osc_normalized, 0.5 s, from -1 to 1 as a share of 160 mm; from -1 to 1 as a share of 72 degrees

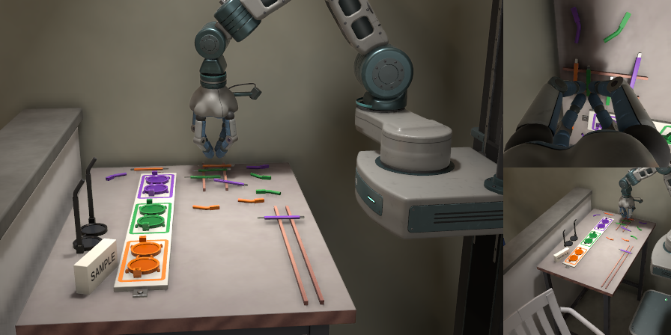R 452 -255 63, 0 -15 -99, 68 72 -11, 13, tips 0 -16 157, 16 0 158, 0 16 157, -16 0 157. Base. Camera 540 1222 494, -11 -94 -31, -99 12 0

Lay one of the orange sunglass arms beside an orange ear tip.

[0.052, -0.149, 0.002, -0.008, 0.000, 0.000, 0.83, 0.000, 0.000, 0.000, 0.000, 0.000, 0.000, 0.000, 0.000, 0.000, 0.000, 0.000, 0.000, 0.000, 0.000, 0.000]
